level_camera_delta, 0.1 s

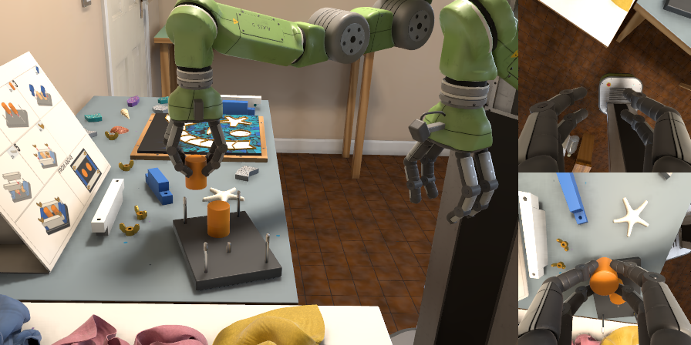R -101 382 888, 0 100 1, 97 0 23, 15, tips 19 -16 145, 18 15 145, -18 15 146, -18 -16 146. L 279 344 694, 0 100 0, -53 0 85, 51, tips 18 34 147, 18 -34 147, -18 -34 147, -18 34 147. Base. Camera 500, 1 40 91, 100 -3 0

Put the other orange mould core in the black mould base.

R529494442499495499485t500516493i500478490m500477489r500522490 L500500500500500500501t500500500i500500500m500500500r500500500 B500500500
